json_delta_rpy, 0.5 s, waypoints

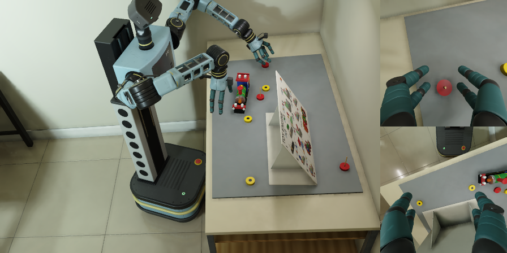R 433 -130 1075, 0 0 -100, 0 100 0, 112, tips 19 -66 131, 19 66 131, -19 66 131, -19 -66 131. L 478 466 846, 64 0 -77, 1 -100 0, 53, tips 19 34 131, 19 -35 131, -19 -34 131, -19 35 131. Base. Camera 890 -1253 2213, -34 60 -72, 92 36 -13

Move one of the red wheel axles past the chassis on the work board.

{"right": {"position": {"x": 0.0, "y": 0.2, "z": -0.1}, "rotation": {"roll": 0.1, "pitch": 0.1, "yaw": 0.0}}, "left": {"position": {"x": -1.6, "y": -1.6, "z": -22.3}, "rotation": {"roll": 0.4, "pitch": -0.2, "yaw": 0.5}, "grip": 0.45, "thumb": {"thumb_x": 0.0, "thumb_y": -3.1, "thumb_z": 0.0}, "index": {"index_x": 0.0, "index_y": 3.2, "index_z": 0.0}, "middle": {"middle_x": 0.0, "middle_y": 3.2, "middle_z": 0.0}, "ring": {"ring_x": 0.0, "ring_y": -3.0, "ring_z": 0.0}}}
